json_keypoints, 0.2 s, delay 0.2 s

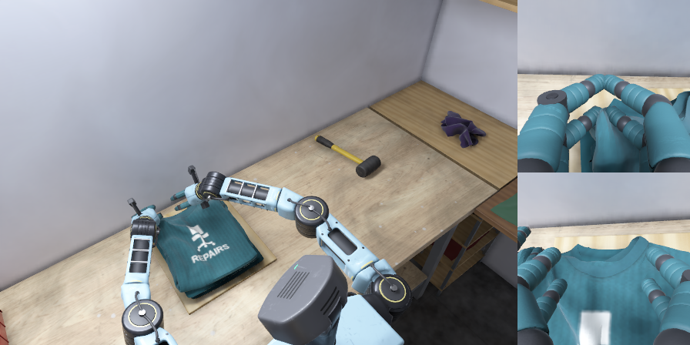R 754 -27 1043, 66 21 -72, 8 -97 -21, 81, tips 19 -49 131, 19 48 131, -19 48 131, -19 -48 131. L 803 114 1006, 78 -21 -59, -10 -97 21, 0, tips 18 5 131, 19 -4 132, -19 -7 130, -19 9 130. Base. Camera -151 232 2049, 61 -37 -71, -56 -83 -5
{"right": {"points": [675.0, -52.3, 1129.4, 750.4, 21.8, 1053.3, 758.1, -76.8, 1032.2], "thumb": [18.6, -48.8, 131.0], "index": [18.6, 48.5, 131.2], "middle": [-18.6, 48.5, 131.0], "ring": [-18.6, -48.3, 131.2]}, "left": {"points": [710.1, 139.8, 1076.6, 802.4, 104.4, 1007.8, 804.5, 123.8, 1003.5], "thumb": [18.5, 5.1, 130.9], "index": [18.6, -4.2, 131.9], "middle": [-18.6, -7.4, 129.8], "ring": [-18.6, 9.3, 129.8]}, "base": [0.0, 0.0, 0.000]}

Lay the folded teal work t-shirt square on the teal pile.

{"right": {"points": [675.0, -52.4, 1129.4, 750.3, 21.8, 1053.3, 758.1, -76.9, 1032.1], "thumb": [18.6, -48.5, 131.5], "index": [18.6, 48.6, 131.4], "middle": [-18.6, 48.5, 131.2], "ring": [-18.6, -48.5, 131.4]}, "left": {"points": [704.6, 140.4, 1061.4, 796.1, 105.5, 991.3, 798.1, 124.9, 987.2], "thumb": [18.5, -18.9, 115.7], "index": [18.6, 30.8, 104.9], "middle": [-18.6, 22.5, 108.9], "ring": [-18.6, -21.4, 109.8]}}
